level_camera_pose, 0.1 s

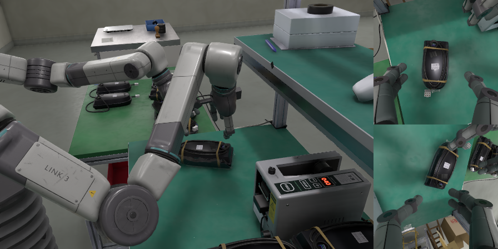R 82 427 773, 3 91 41, -25 -39 89, 50, tips 0 -35 145, 12 33 147, -12 32 146. L -12 462 872, 47 88 -10, -20 -1 -98, 114, tips 0 66 145, 12 -65 147, -12 -64 146. Camera 1356, -2 48 88, 100 5 0
R521607443503591541475461589050t500500500i500500500m500500500 L497616468547588490480499402114t500500500i500500500m500500500

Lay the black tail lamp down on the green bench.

done
